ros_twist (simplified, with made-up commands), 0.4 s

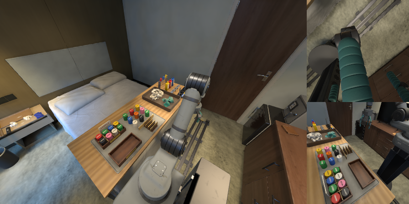R 93 -512 237, 0 0 -100, 0 -100 0, 128. Base. Camera -8 102 913, 46 -61 -65, -79 -61 0

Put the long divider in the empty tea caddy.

twist: {linear: {x: 0.117, y: 0.040, z: 0.000}, angular: {x: 0.00, y: 0.00, z: -0.44}}
gripper: {position: 0.082}
cmd_vel: {linear: {x: 0.000, y: -0.001}, angular: {z: 0.000}}
